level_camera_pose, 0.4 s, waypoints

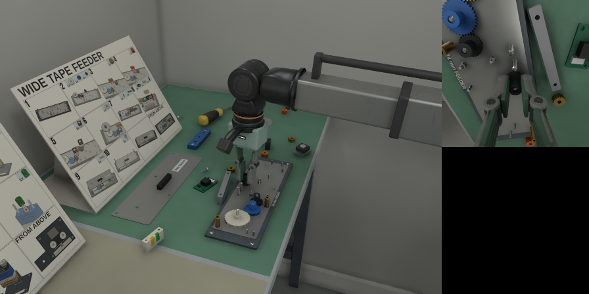R 58 520 777, 0 100 0, -86 0 51, 14. Base. Camera 561, 0 50 87, 100 0 0
R514630444500600500414500551014 B500500500

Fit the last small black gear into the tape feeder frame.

R514632444500600500414500551009
